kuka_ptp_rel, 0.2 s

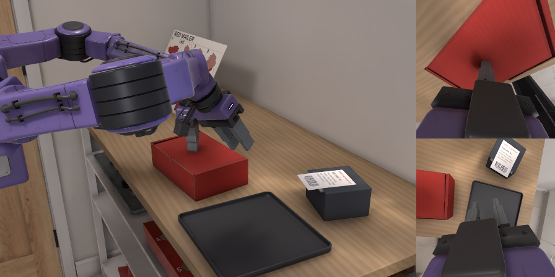R joints 118 58 61 117 -89 -79 68, 558 -245 188, 54 -9 -84, 24 -94 25, 32. L joints 94 8 74 65 -52 -92 33, 573 4 86, 1 0 -100, -77 -64 0, 0. Torso joints 795. Base. Camera 26 -1025 596, 46 80 -39, 86 -51 -3

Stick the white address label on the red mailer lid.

R: PTP_REL {A1 -1.41, A2 -1.93, A3 -2.30, A4 -1.14, A5 -8.86, A6 1.10, A7 -7.69}
